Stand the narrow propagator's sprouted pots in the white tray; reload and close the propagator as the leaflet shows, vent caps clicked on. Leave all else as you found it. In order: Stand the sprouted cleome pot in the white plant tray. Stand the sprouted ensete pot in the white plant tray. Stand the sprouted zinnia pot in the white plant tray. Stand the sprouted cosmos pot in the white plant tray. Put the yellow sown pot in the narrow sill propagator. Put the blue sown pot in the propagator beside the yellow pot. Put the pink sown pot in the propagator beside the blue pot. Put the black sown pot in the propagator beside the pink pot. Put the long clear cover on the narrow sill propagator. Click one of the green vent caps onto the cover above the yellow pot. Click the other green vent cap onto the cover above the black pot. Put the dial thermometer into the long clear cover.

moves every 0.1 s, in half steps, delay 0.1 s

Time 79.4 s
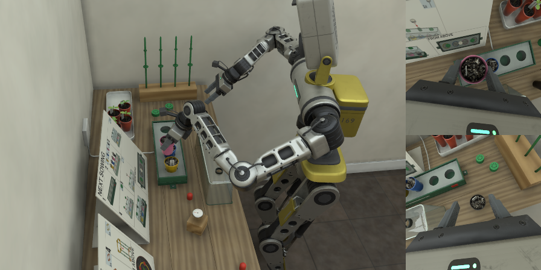C541 R522772620436576500500500600068e599725679 L483767540455588516533500594055e549742476

L493510601500520500500
L493524599500522502500
L494542593500520502500
L497552581502518500500
L499550559502514500500
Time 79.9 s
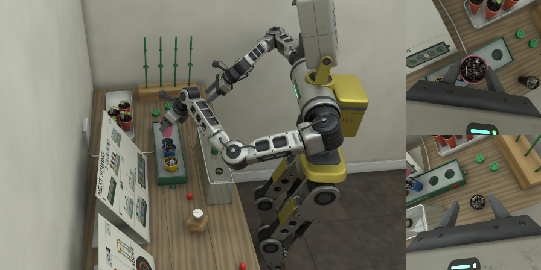C541 R522772620436576500500500600068e599725679 L481772568459588524551500586055e545739497

L500540536500510502500
L500522518
L501508506
hold
hold
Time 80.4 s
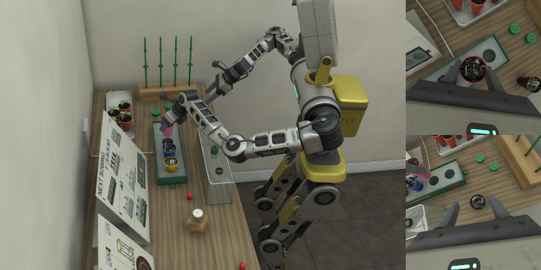C541 R522772620436576500500500600068e599725679 L481780577460587528558500582055e546741505

hold
hold
L500520498
L500540496
L500546498
L500542498
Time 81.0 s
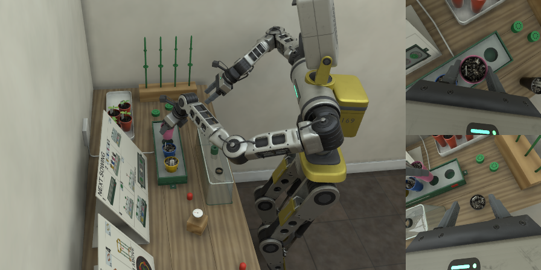C541 R522772620436576500500500600068e599725679 L481785577460587528558500582055e547742504

L500538500
L500532500
L502526500
L500518502
hold
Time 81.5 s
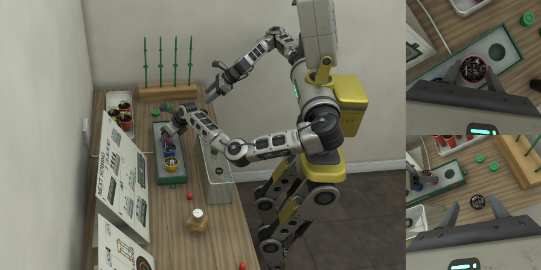C541 R522772620436576500500500600068e599725679 L481795577460587528558500582055e548746505

L500504500500500498513
hold
hold
hold
hold
hold
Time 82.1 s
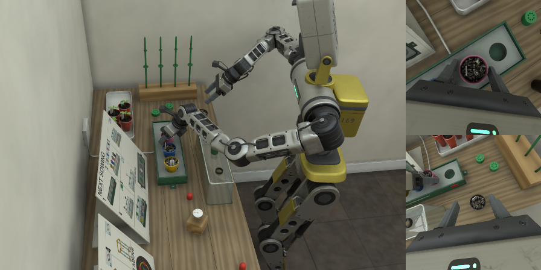C541 R522772620436576500500500600068e599725679 L481796577461588528558500582068e549746506

R500514502500502496503 L504472498
R502526502499502492500 L507446493
R502518500 L516432480500498502500
L526432465500494502500
L540444443502490504500
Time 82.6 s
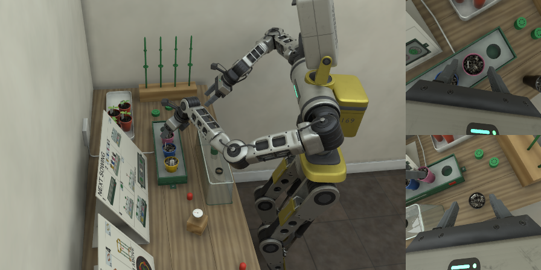C541 R522776621438579500501501600071e599727678 L484784574459587527557500582068e547744501

L548462426503486506500e517522416
L547474416503486506500
L542478413503486506500
R500502500 L532482406503484506500
L519488401503484506500
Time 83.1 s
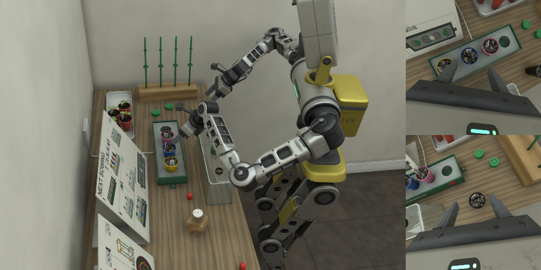C541 R522776620438579500501501600071e599726678 L496774552451584524546501589068e551748478

L507492399503484506500
L498496398503482506500
L490498396503482506500
L484500397503484506500
L483502399503486506500
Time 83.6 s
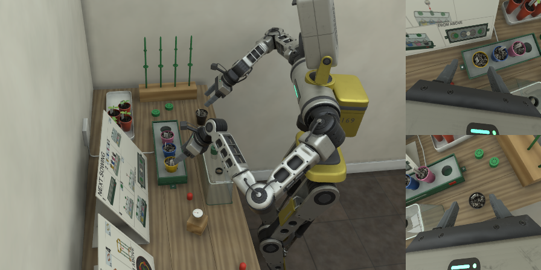C541 R522776620438579500501501600071e599727678 L496772524442580518531500595068e562748456

L483502405503486506500
L487502425501488506500
L490502447500492504500
L495502472
hold
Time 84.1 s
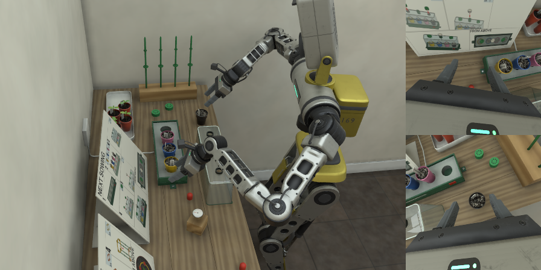C541 R522776620438579500501500600071e599727678 L492773503437577514521500598068e573745443

hold
hold
R492526503
R482552504
R478562504
R482560504
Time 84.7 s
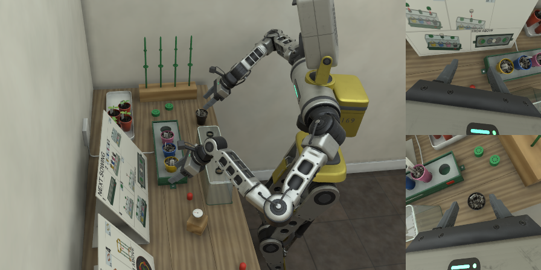C541 R520782621438579500501500600071e598729677 L492773503437577513521500598068e574745443

R488554503
R492548501
R494544501
R494536501
R496520500
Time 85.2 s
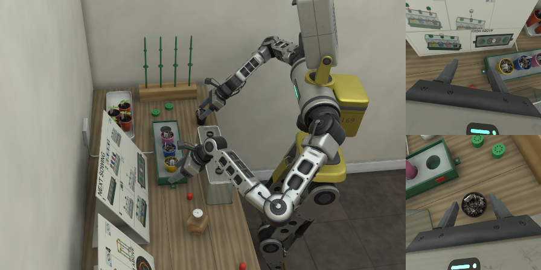C541 R517796622438579500501500600071e596736675 L492773503437577513521500598068e573745443

hold
R500500500
R500500500502500500460
R500500500502500500460
R500498500500500500460
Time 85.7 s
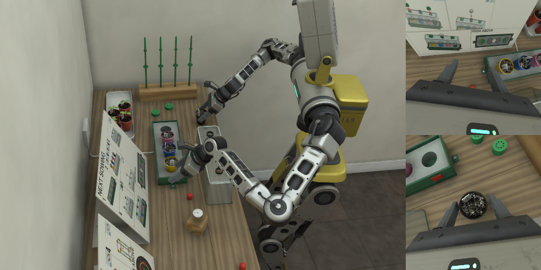C541 R516799622438579501501500600057e596738674 L492773503437577513521500598068e573745443

R500498500500500500490
R500500500500500500490
R500500500500498500490
hold
hold
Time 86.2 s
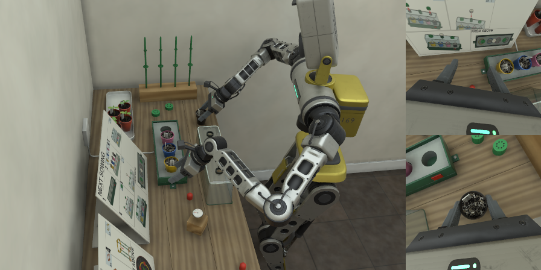C541 R516799622438579500500500600056e596738674 L492773503437577513521500598068e573745443

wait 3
R500474500
R498450498
R487448489500492500500
R471458479500484500500
R456470469498476500500e469496491
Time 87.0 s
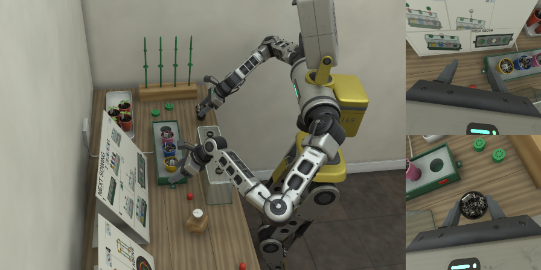C541 R515791621438579499498500600056e595735675 L492773503437577513521500598068e573745443

R447480460498468500500
R443484458500466500500
R443484458500466500500
R445484460500466500500
R447486462500466502500
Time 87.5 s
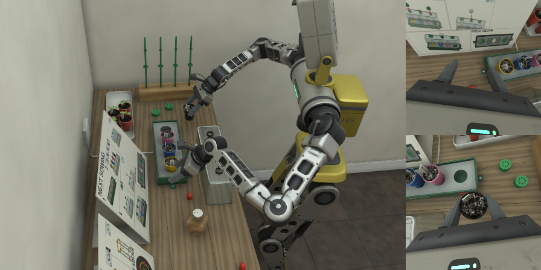C541 R501785610442579481470500595056e585736671 L492773503437577513521500598068e573745443

R450486463500466502500
R452488463500466500500
R445488460500466500500
R439488459500468500500
R450490465500476502500
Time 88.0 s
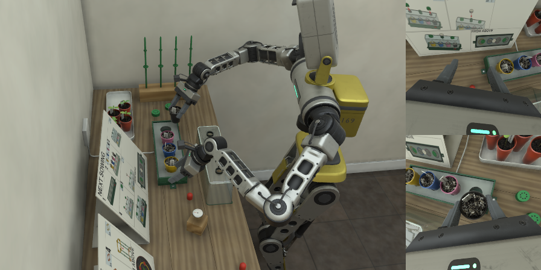C541 R486781600451579463440500580056e571737662 L492773503437577513521500598068e573745443

R467494478500482502500
R485498492
R496498498
hold
hold
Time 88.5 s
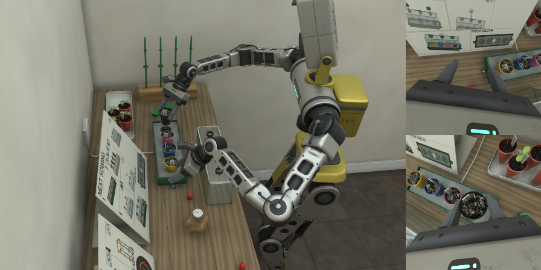C541 R478780594456579456430500571056e564737655 L492773503437577513521500598068e573745443

R500520500
R498540500
R498548500
R500544502
R500538502
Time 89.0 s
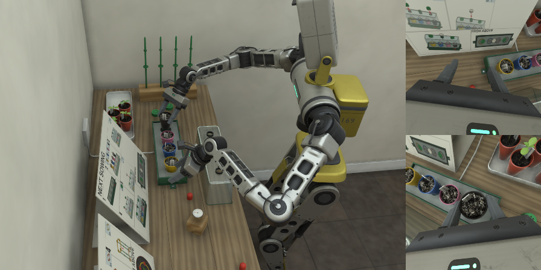C541 R477787594456579456430500571056e564740654 L492773503437577513521500598068e573745443

R500532500
R500524498
R500518500
R502510502
R500504500500500500512
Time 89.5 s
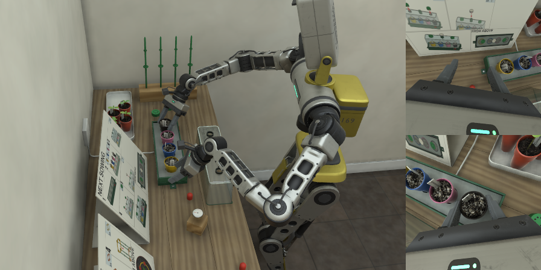C541 R477795594456579457430500571056e565743652 L492773503437577513521500598068e573745443

hold
R500502500
hold
hold
hold
R502470504
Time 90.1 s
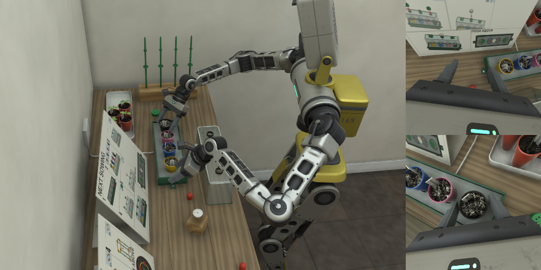C541 R477796594456579457430500571068e565744652 L492773503437577513521500598068e573745443

R511438509
R530422513500502500500 L500498500
R549424509500506500497
R565436485500508500500
R577452455500510498500
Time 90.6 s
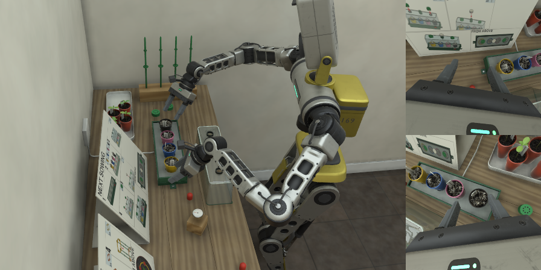C541 R485778596454578458432500574065e569737660 L492773503437577513521500598068e573745443

R577462437500512498500
R573466429500514500497
R570468424500514500500e480502484
R570468422500514500500
R568468422500512500500
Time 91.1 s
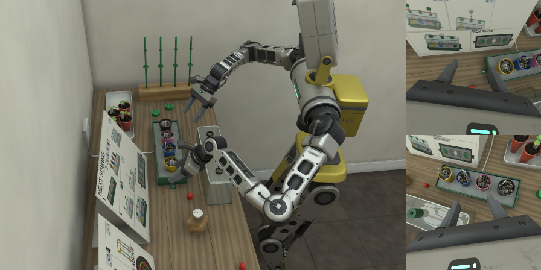C541 R506768578449578464442499581062e569736661 L492773503437577513521500598068e573745443

R568470422498512500496
R568470422498512500500
R568468424500512498500
R568468424500514498500
R564470426500512500497e444484398
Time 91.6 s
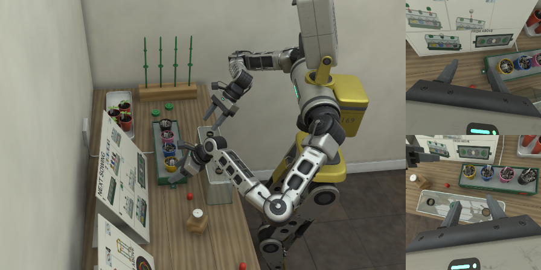C541 R525759556445578470452500588058e556739644 L492773503437577513521500598068e573745443

R552476440500510500500e452466417
R538484460500506500500e467460441
R520492480
hold
hold
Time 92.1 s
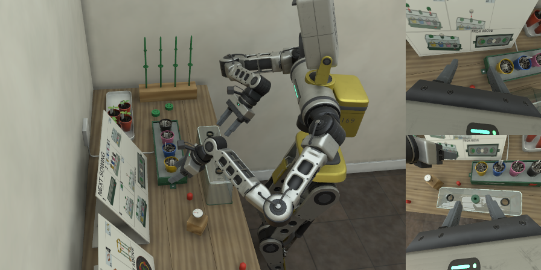C541 R536754544443578474458500591055e546733624 L492773503437577513521500598068e573745443

hold
R500500500500502500500
R494512497e498494502
R481530490e499490506
R477540489e501496508
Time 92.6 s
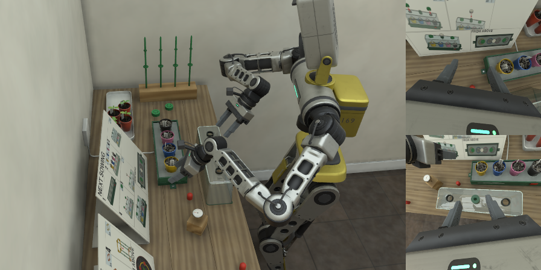C541 R534756544443578474459500591055e545733624 L492773503437577513521500598068e573745443

R481544492
R487544495
R492542497
R496542496
R496542496
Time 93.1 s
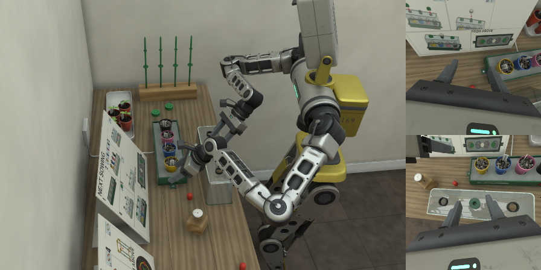C541 R530768542443578474459500591055e547735626 L492773503437577513521500598068e573744443

R494540497
R496538498
R498526498
R498512498
hold
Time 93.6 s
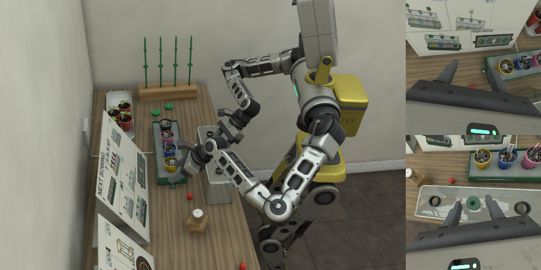C541 R529778541443578474459500591055e549740626 L492773503437577513521500598068e573744443

hold
R502498502500500500460
R500498500500500500460
R500500500500500500460
R500500500500500500472
hold
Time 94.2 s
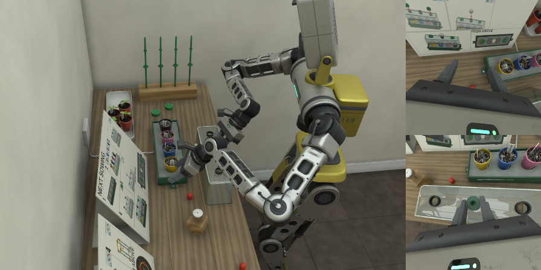C541 R529778541443578474458500591029e549741626 L492773503437577513521500598068e573744443

hold
R499476510
R497456525
R486456554
R475462577e520462584
R454452574
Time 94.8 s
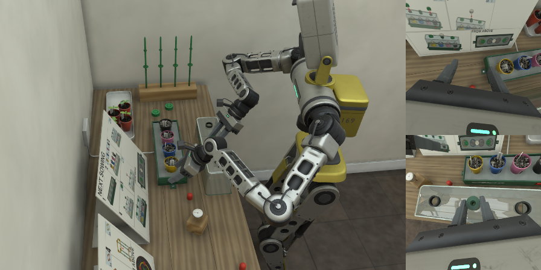C541 R527770550443578474458500591029e550737633 L492773503437577514521500598068e573744443

R438438555
R428430536
R425428529
R418434523
R410446520
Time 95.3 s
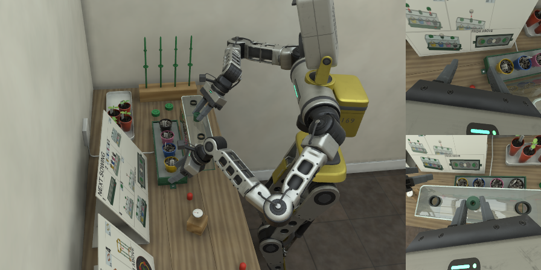C541 R509752563443578474458500591029e553724646 L492773503437577513521500598068e573745443

R403470513500498502500
R402492509
R420508505
R446516500
R474514499
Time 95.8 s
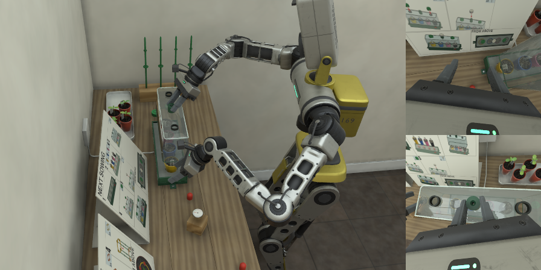C541 R485748566443578473457500590029e550721643 L492773503437577513521500598068e573745443

hold
hold
hold
R500518498500500496500
R500536496499500494500e500510496
